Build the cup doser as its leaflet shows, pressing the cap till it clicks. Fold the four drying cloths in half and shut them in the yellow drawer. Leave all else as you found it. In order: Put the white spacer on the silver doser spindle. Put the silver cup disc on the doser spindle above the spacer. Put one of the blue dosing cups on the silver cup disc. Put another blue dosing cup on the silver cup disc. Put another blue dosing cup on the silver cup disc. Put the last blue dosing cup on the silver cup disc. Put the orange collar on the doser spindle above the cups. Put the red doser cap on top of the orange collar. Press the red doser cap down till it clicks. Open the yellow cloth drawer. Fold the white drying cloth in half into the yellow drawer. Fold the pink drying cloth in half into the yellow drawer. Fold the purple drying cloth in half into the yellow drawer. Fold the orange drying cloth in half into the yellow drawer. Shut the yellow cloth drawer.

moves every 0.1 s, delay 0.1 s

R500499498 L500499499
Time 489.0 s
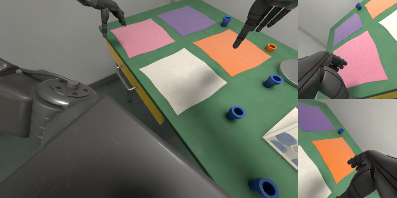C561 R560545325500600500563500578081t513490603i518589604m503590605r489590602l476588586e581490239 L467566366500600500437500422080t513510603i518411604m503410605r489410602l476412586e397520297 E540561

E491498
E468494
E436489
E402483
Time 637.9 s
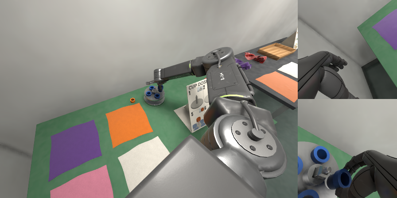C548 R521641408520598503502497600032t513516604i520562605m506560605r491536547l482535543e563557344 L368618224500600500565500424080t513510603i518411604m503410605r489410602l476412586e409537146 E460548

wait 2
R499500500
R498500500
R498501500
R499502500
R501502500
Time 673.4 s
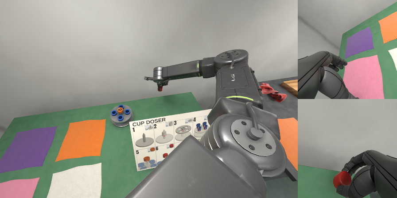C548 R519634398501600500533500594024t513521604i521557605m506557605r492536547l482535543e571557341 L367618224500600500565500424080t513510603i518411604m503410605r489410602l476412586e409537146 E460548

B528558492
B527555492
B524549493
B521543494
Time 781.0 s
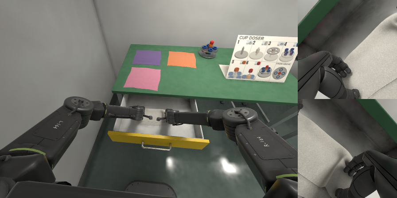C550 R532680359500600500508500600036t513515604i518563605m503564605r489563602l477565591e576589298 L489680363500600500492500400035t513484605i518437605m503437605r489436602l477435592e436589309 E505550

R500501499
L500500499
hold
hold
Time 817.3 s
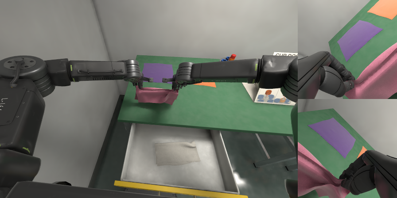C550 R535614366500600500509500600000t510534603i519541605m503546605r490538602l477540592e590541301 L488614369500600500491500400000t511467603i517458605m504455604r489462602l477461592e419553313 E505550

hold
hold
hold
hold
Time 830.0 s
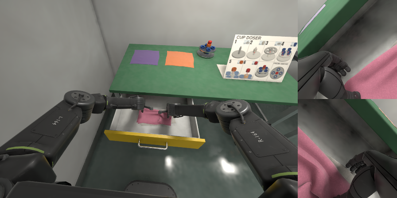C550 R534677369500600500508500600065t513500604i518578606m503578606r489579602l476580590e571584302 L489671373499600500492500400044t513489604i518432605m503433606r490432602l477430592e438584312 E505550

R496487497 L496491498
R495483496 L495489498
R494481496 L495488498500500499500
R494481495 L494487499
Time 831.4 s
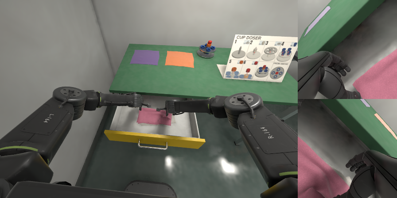C550 R531668367500600500508500600065t513500604i518578606m503578606r489579602l476580590e575577304 L486665373500600500492500400044t513489604i518432605m503433606r490432602l477430592e432580312 E505550

R497506493t500506500i500496500m500495500r500494500l500496501
R495510490500501500500t500502500i500498500m500499500r500496500l500496501
R494514489t500508500i500495500m500498500
R495517490t500502500i500498500m500498500
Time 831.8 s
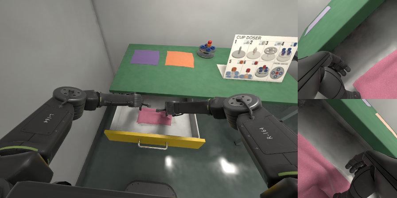C550 R530669365500600500508500600054t513506604i517574605m503573605r489572602l477574592e574578304 L486665373500600500492500400044t513489604i518432605m503433606r490432602l477430592e432580312 E505550

R497519493t500506500i500497500
R498520495t500498500i500499500
R499517497
R500514498500500500500
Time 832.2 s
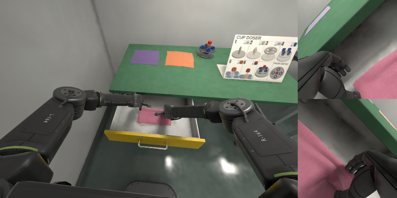C550 R529676363500600500509500600047t513511604i517571605m503571605r489571602l477573592e572583302 L486665373500600500492500400044t513489604i518432605m503433606r490432602l477430592e432580312 E505550

R500509499
R500505499
hold
hold
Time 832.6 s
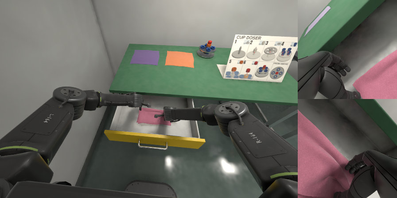C550 R529680363500600500509500600050t513509604i517571605m503571605r489571602l477573592e570586302 L486665373500600500492500400044t513489604i518432605m503433606r490432602l477430592e432580312 E505550

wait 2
R500500499
R500501499
hold
R500501498
R500501499
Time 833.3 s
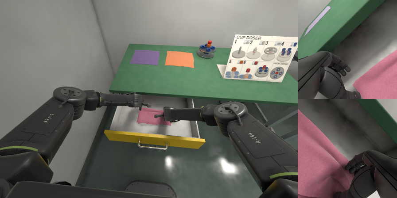C550 R529680363500600500509500600050t513508604i517571605m503571605r489571602l477573592e570586302 L486665373500600500492500400044t513489604i518432605m503433606r490432602l477430592e432580312 E505550

R500502499
hold
R501500498t500499500
hold
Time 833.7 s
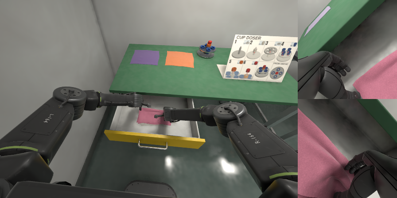C550 R529680363500600500509500600050t513508604i517570605m503571605r489571602l477573592e569587302 L486665373500600500492500400044t513489604i518432605m503433606r490432602l477430592e432580312 E505550

hold
R500501499
Rt499499500m501499501
hold
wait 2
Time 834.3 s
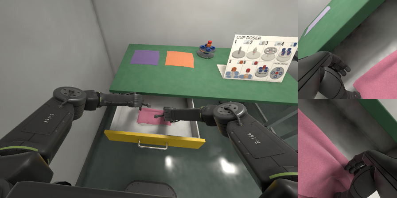C550 R529680363500600500509500600050t513508604i517571605m504571605r489571602l477573592e569587302 L486665373500600500492500400044t513489604i518432605m503433606r490432602l477430592e432580312 E505550

R500501498t500494500i500505500m500506500r500505500l500505499
R500500496t500486500i500511500m500513500r500511500l500509497
R500501495t500481498i500514500m500520499r500514500l500511495
R500500494t500483496m500519499r500510500
R500501494t500489496m500514498
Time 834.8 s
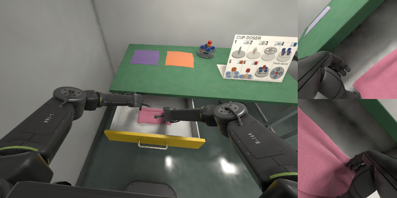C550 R529680363500600500509500600073t512495604i518581605m504581605r489581602l477581589e570587302 L486665373500600500492500400044t513489604i518432605m503433606r490432602l477430592e433580312 E505550

R500500494t500500501i500501500
R500500494t500505502m500502499
R500500494m500499500
R500500494t500504501i500498501m500495501
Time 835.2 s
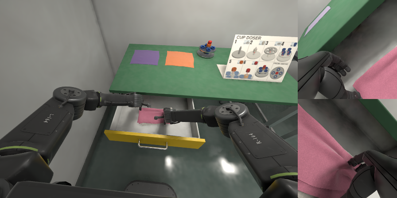C550 R529681361500600500509500600081t512490603i518588605m504594604r489586602l477583589e571587301 L486665373500600500492500400044t513489604i518432605m503433606r490432602l477430592e432580312 E505550

R500500495m500493502
R500501495i500497501m500494501
Rm500494501
Rm500494501
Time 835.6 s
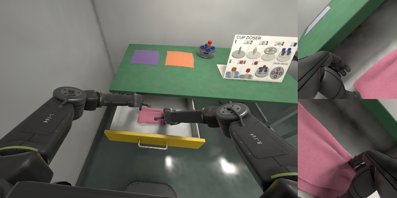C550 R528681360500600500509500600081t512493604i518586605m504589605r489586602l477583588e571587301 L486665373500600500492500400044t513489604i518432605m503433606r490432602l477430592e432580312 E505550

hold
Rm500495501
Rm500495501
Rm500494501
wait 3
R500498499t500508500i500497499m500493500r500494500l500495503
R501496498t500514501i500491500m500488500r500488500l500489504
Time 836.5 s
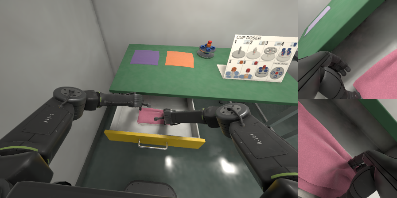C550 R528681359500600501509499600081t512493604i518585606m504587605r489586602l477584588e572587301 L486665373500600500492500400044t513489604i518432605m503433606r490432602l477430592e433580312 E505550

R501493499t500514500i500490499m500488500r500488500
R501491499500500501500t500513500i500489500m500488500r500488500l500492501
R501492501501499501500t500504500i500489500m500489500r500495500l500495500
R502494502t501507500i500496500m500497500r500495500
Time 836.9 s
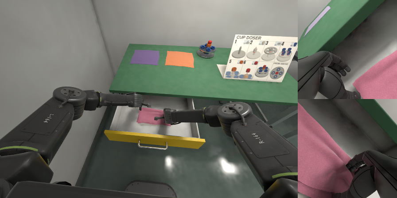C550 R529680359500600500509500600056t512507604i517575605m504575605r489574602l477573592e573585301 L486665373500600500492500400044t513489604i518432605m503433606r490432602l477430592e432580312 E505550

R503496504t500501500i500499500m500499500r500498500l500499500
R503498506t500501500i500499500m500499500r500495500l500497500
R504499508t500509499i500493499m500495499r500494500l500494500
R504499509t500501500i500498500m500498500r500499500l500499500
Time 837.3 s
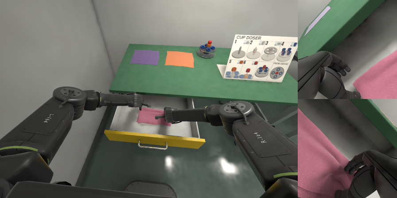C550 R529678360499600501508499600044t513512604i517569605m504569605r489568602l477569592e573585301 L486665373500600500492500400044t513489604i518432605m503433606r490432602l477430592e432580312 E505550

R504499508t500505500i500497500m500498500r500497500l500498500
R503499506t500497500i500501500m500500501r500502500l500502500
Rt500497500i500501500l500502500
R501499501
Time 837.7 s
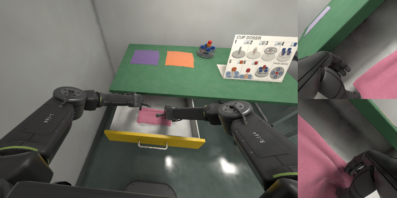C550 R530678363499600501508500600036t513517604i517564605m504565605r489564602l477565592e572585302 L486665373500600500492500400044t513489604i518432605m503433606r490432602l477430592e432580312 E505550

R500499500
hold
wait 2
R500501499
R500504499501500499500
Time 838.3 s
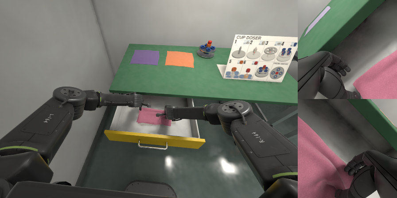C550 R531678364499600501508499600040t513513604i517565605m504565606r489566602l477568592e572585302 L486665373500600500492500400044t513489604i518432605m503433606r490432602l477430592e432580312 E505550

R500506499
R500507499502501499500
R500506499
R500505499
